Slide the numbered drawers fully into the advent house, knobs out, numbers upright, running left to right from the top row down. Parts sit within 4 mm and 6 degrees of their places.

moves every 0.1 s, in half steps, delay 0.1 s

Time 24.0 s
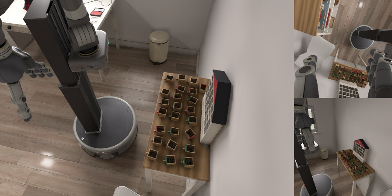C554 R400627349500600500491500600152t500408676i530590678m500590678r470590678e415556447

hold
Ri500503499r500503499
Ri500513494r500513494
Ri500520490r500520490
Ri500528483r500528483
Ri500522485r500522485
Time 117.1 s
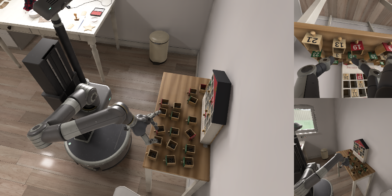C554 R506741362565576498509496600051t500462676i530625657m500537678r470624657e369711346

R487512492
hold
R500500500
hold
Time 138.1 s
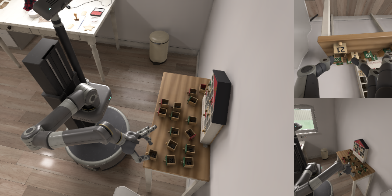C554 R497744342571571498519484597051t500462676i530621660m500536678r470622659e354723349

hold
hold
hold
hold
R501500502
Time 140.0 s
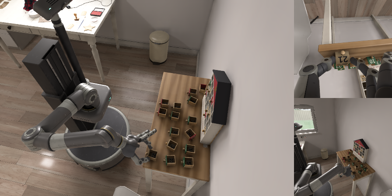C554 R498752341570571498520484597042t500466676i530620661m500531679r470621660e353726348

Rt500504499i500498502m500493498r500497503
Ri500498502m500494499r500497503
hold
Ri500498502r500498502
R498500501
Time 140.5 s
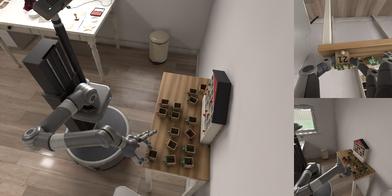C554 R498752341570571498520484597041t500466676i530616664m500530678r470617664e353726348

hold
hold
hold
R500486500i500499501r500501499
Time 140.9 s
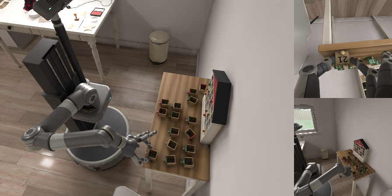C554 R497752341570571498520484597041t500466676i530615665m500530678r470614666e353726349

R500468500
R503452501e508484499
R508446506
R523460522500498500500
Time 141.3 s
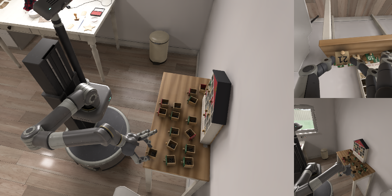C554 R498746341570571498520484597041t500466676i530615666m500530678r470612668e354723349

R539476539499496498500
R555486553499494498500
R563488564499494498500
R569488569499494498500e569478484
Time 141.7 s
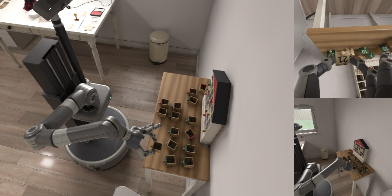C554 R506739349571571500517483597041t500466676i530614666m500530678r470611668e362717347

R569488569500492500500e576478486
R569488567500492500500e575476490
R569488569499494498500e575476495
R569488569499494498500e578476498
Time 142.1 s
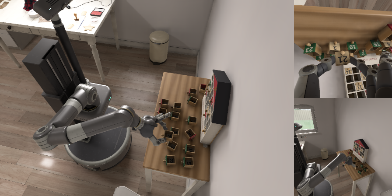C554 R521736364570571503512484598041t500466676i530614666m500530678r470611668e378711344

R570488571499492498500e579476501
R569488569499492498500e579478506
R569488567499494498500e580480510
R567488569499494498500e579482514
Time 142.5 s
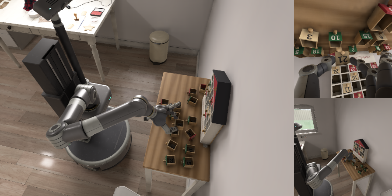C554 R537734380571571507507484599041t500466676i530614666m500530678r470611668e397705345

R567486569499494498500e581484518
R569486569499494496500
R569488567499492496500
R564490560499494498500
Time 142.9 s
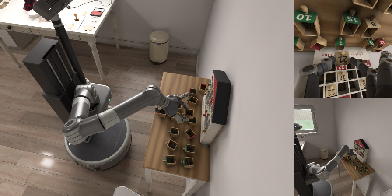C554 R553731396571570509502485599041t500466676i530614666m500530678r470611668e415701349

R559490551499496498500e566494525
R548494532499496498500
R535498509
R518498498
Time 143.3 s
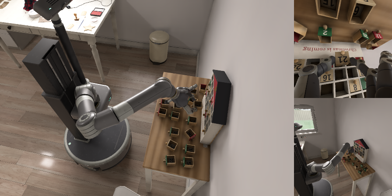C554 R566729407571570512498485599041t500466676i530614666m500530678r470611668e430699355

hold
hold
hold
R504500499
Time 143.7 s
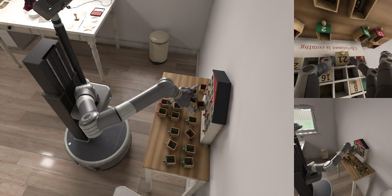C554 R568729407571569512498485599041t500466676i530614666m500530678r470611668e432699355

R509500497502500499500i500501499m500495499r500504497
R513500493i500502498m500496499r500505496
R516500490500502500500t500503499
R520500495500508500500i500504497r500505496
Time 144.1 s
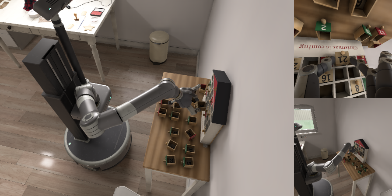C554 R570729406571569513497484599041t500466676i530613667m500530678r470612668e433700355

R525500504500514500500r500505496
R523500505500516500500t500503500i500506496r500506496
R520500501499514498500
R516500498499508498500i500502498
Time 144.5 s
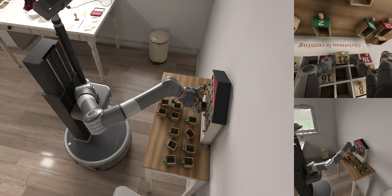C554 R575729406572569507506484599041t500466676i530616664m500530678r470614666e437697359

R513502500i500499500r500501499
Ri500498501m500496499r500499501
R501498502i500497502r500498501
hold
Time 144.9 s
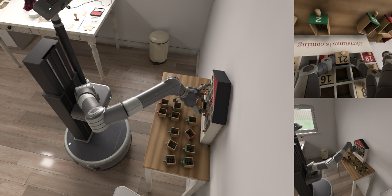C554 R577729405572569504510484598041t500466676i530616664m500530678r470617663e439696361

Rr500501499
Rr500499500
hold
hold
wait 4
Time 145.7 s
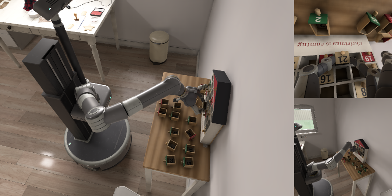C554 R578729406572569504510484598042t500465676i530614665m500531678r470614665e439696361

Rt500502500m500497500
Rt500501500m500499500
Rt500499500m500501500
Rt500498500m500502500
Rt500496500m500504500
Rt500496500
Rt500496500
R501500497t500496500
hold
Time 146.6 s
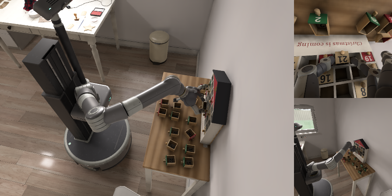C554 R577729406572569504510484598049t500462676i530614665m500535679r470614665e439696361

Rt500497500
R499502498499500503500e502504499
R489502500493496505500e498498501
R475500502490490508500t500500501i500502499m500501499r500502499
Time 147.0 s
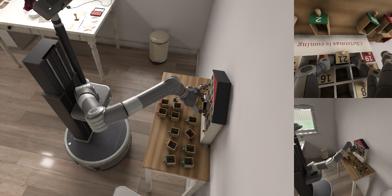C554 R577729405572569503510485598052t500460676i530614665m500535679r470614665e439696361

R462498505485486512500t500502500i500506496r500506496
R461500510481486513500i500507494m500501500r500508494
R475500526484490510500i500506495r500507495
R493500539491494505500i500504496r500505496
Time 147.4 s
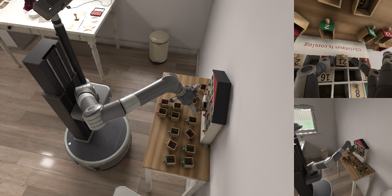C554 R570729406566575502501497600052t500460676i530620661m500536678r470619662e436692363

R505498538497498503500i500503497e521494518
R515496531i500505496r500501499
R529498515i500503497r500503497
R538498499
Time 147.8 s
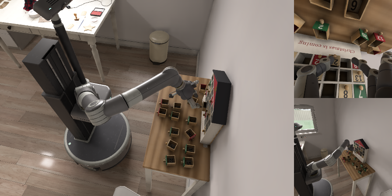C554 R571729414564577500499500600052t500461676i530619662m500536678r470622659e440689367

R537500491i500505496r500503497
R529502492i500503497r500503497
R516502496
Ri500505496
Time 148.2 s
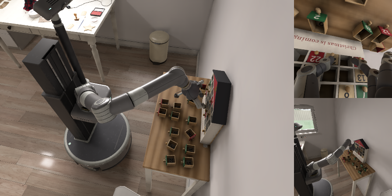C554 R578729413564577501499500600051t500461676i530620661m500536678r470622659e446690370

Ri500505496
Ri500508493
R500500500i500504496
R488500502
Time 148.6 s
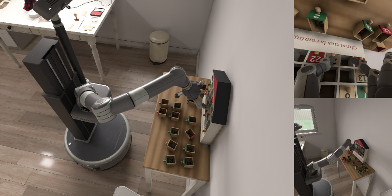C554 R578729413564577500500500600051t500462676i530623658m500536678r470622659e446690370

R471502497
R461502480502498499500e463506469
R457506456e454514459
R450512433500496500500e441516453
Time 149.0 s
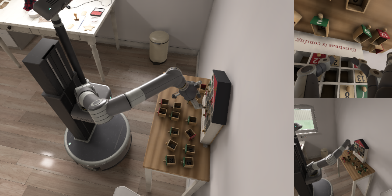C554 R573729412565576501499500600051t500462676i530625657m500536678r470622659e441690367

R446514422500496500500e433520450
R447514417503496501500e432524452
R448514419503494501500e431526457
R448514419e433528460
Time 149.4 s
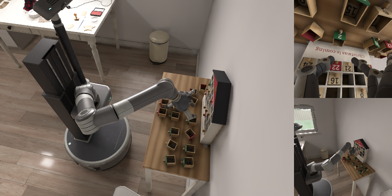C554 R562732395565576503496499600051t500462676i530625657m500536678r470622659e427695356

R447514417503496501500e435530466
R449516416e436530470
R448514414501496502500e437530474
R446514415501496502500e439530477
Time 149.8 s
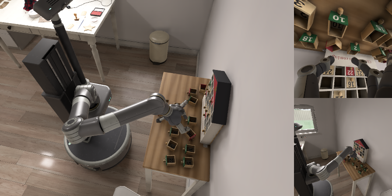C554 R550736377565576506493498600051t500462676i530625657m500536678r470622659e412701348

R447514417503496501500e440530481
R447512417e444528486
R449514416501496502500e447528489
R449514418501496502500e452530490
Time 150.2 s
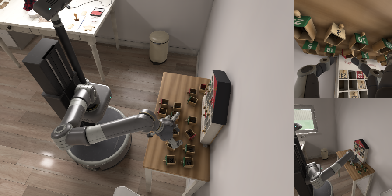C554 R538739358564576509489497599051t500462676i530625657m500536678r470622659e398708343

R449514418502496499500
R448514421
R452514426501498502500
R466508446501498502500
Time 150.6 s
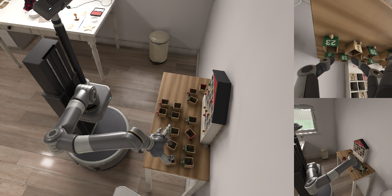C554 R526742340564576512486496599051t500462676i530625657m500536678r470622659e387715341

R480506467
R490502484
hold
hold
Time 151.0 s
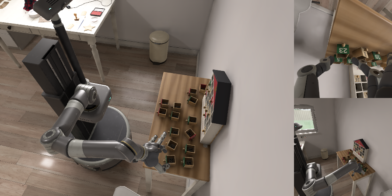C554 R521743331563576513485496599051t500462676i530625657m500536678r470622659e383716341

R505514502e505512496
R506530500e504518494
R504534501e500522494
R501530502t500504500m500495500r500503498e496520495
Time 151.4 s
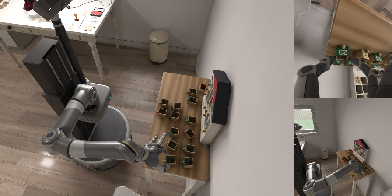C554 R521746331563576513485495599051t500462676i530625657m500536678r470622659e384718341

R501520502t500505500e499508498
R500508500t500505500m500495500
Rt500505500m500494500
Rt500501500m500499500
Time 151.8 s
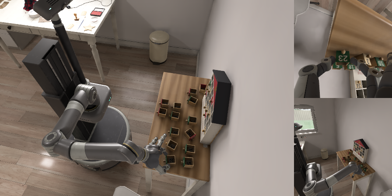C554 R522751331563576513485496599043t500465676i530625657m500532678r470624657e383721340

Rt500502499i500498502m500495498r500498502
Rt500503499i500494505m500494498r500494505
Rt500504499i500493506m500493498r500493506
Ri500492506m500495499r500492506
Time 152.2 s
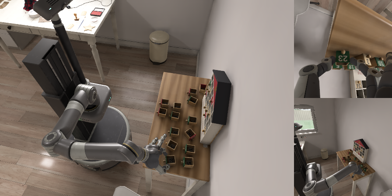C554 R522751331563576513485496599041t500466676i530621660m500530678r470621660e383721340

R500498500i500492506r500492506
R500484500i500492506r500492506
R501468502i500494505r500493505
R501452504i500495503
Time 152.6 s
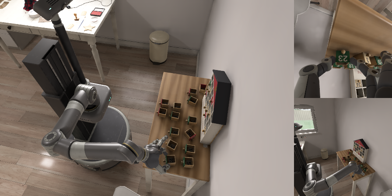C554 R522748331563576513485496599041t500466676i530612667m500530678r470612667e384720340

R507446508
R521456529500502500500e523476505
R537474549500504500500e527484503
R549482565499506498500e531482504
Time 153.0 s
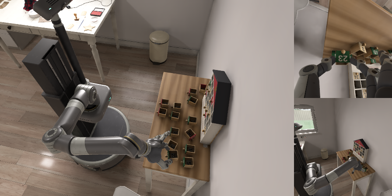C554 R525739336563576512486495599041t500466676i530608669m500530678r470609669e387714342

R555482576499506498500e538478505
R559482581499506498500e548474508
R561482580499506498500
R558482579499506498500
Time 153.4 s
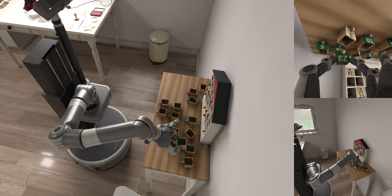C554 R538735353565576509491496600041t500466676i530608669m500530678r470609669e396709343

R558482579499506496500
R559482583501506496500e559476517
R559482581501504497500e564478519
R555484571499504498500e562476525
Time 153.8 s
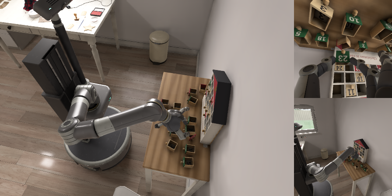C554 R551731371566575506496496600041t500466676i530608669m500530678r470609669e409701347

R551486560499504498500e556480525
R543490536499504498500e543488519
R533494514
R516498503
